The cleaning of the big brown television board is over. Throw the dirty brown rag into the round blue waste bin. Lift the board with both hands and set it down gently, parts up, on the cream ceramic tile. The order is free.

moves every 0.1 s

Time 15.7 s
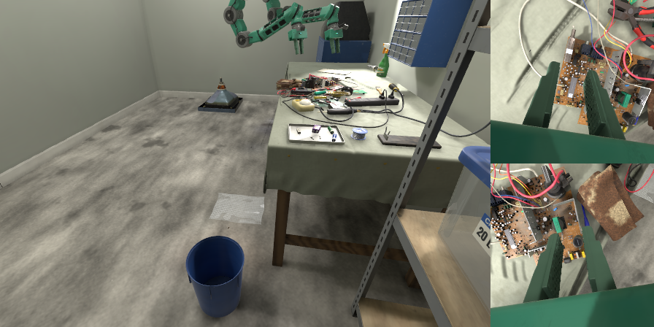C531 R584551661515594469411500455025e498531720 L645551674519592466413500451031e582493775

R500522500e500523500 L500522500e500522500
R500522500e500523500 L500521500e500523500
R500522500e500523500 L500523500e500523500
R500522500e500522500 L500523500e500523500
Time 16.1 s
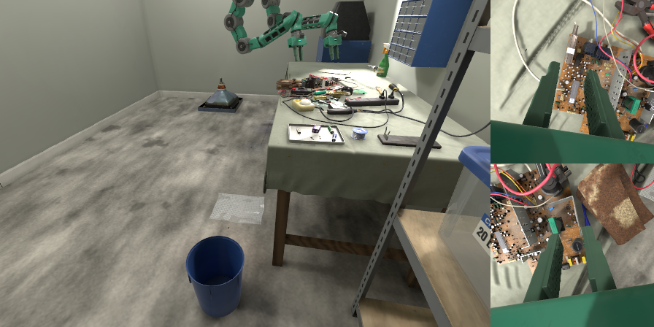C531 R584560661515594469411500455025e498541720 L645560674519592466413500451031e582503775

R500522500e500522500 L500523500e500523500
R500520500e501522500 L500519500e500521500
R500515500e502520499 L500515500e500519500
R500508500e502512499 L500508500e500512500
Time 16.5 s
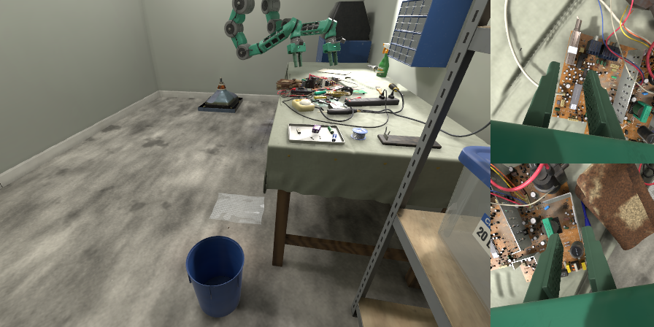C531 R584569661515594469411500455025e498550720 L645570674519592466413500451031e582512775

hold
R500500499
hold
R500501500
